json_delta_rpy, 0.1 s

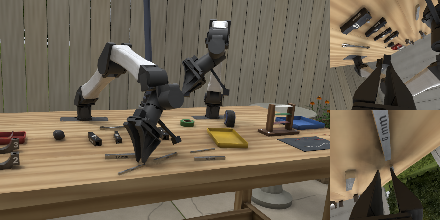R 595 -152 17, 46 -49 -74, 82 55 16, 22. L 391 38 177, -6 -78 -62, 71 -47 52, 12. Camera 1465 -336 360, -94 27 -21, 26 96 5

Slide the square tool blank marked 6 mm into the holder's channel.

{"right": {"position": {"x": 2.5, "y": -0.5, "z": 0.0}, "rotation": {"roll": 0.1, "pitch": -0.4, "yaw": 0.0}}, "left": {"grip": 0.02}}
